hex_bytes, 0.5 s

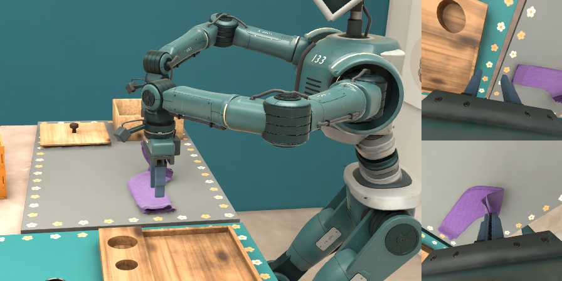R -124 506 1613, 0 100 -2, 29 2 96, 4. L -95 510 1282, -1 100 4, -27 -4 96, 41. Base. Camera 1412, 1 30 95, 100 -4 0

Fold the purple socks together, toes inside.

74E42BA417CB7FC4ACFF88008008008008008009FB800800800
